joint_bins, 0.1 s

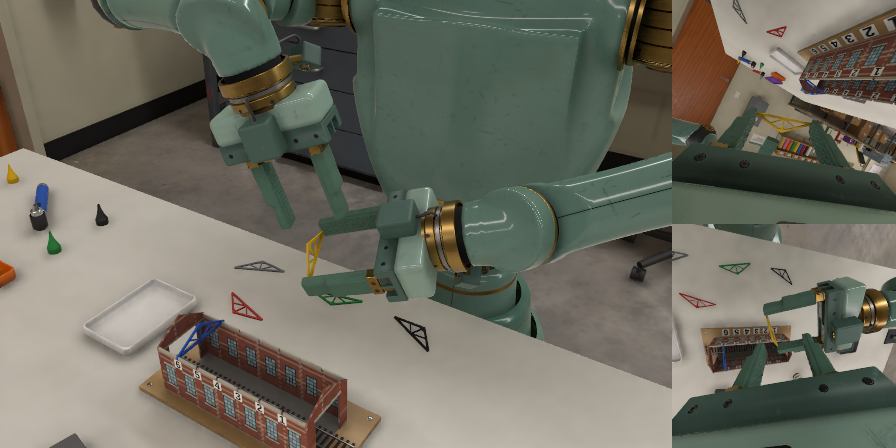R joints 108 30 -87 96 138 -95 84, 491 -51 221, -8 34 -94, -18 92 35, 50. L joints 106 34 -119 111 54 8 42, 484 -41 166, 17 -93 -33, 93 27 -26, 74. Torso joints 269. Camera 984 230 550, -76 -39 -52, -46 89 0

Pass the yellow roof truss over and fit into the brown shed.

127 129 128 128 127 129 127 38 128 128 128 128 128 128 128 161 128
